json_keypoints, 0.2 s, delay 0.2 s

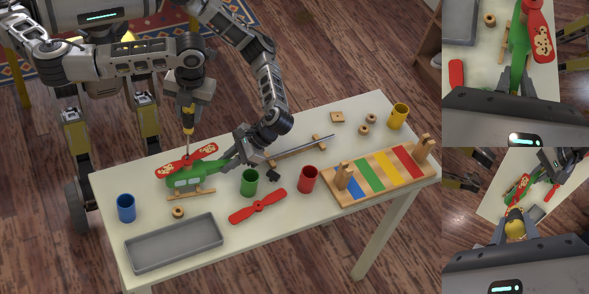R 423 126 295, 0 0 -100, 62 79 0, 33. L 438 229 64, -8 -64 -77, -99 12 0, 21. Base. Camera 1232 -174 1308, -55 27 -79, 36 93 7
{"right": {"points": [423.4, 126.6, 415.4, 407.1, 105.5, 295.4, 439.6, 147.0, 295.3]}, "left": {"points": [447.8, 305.1, 155.7, 417.5, 231.1, 64.0, 458.3, 226.0, 63.8]}, "base": [0.0, 0.0, 0.000]}

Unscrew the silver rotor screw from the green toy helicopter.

{"right": {"points": [422.6, 127.6, 415.9, 401.7, 125.7, 295.8, 444.3, 128.7, 296.0]}, "left": {"points": [447.6, 305.2, 155.8, 427.8, 229.8, 64.0, 447.7, 227.4, 63.9]}, "base": [-0.1, 0.0, 0.000]}
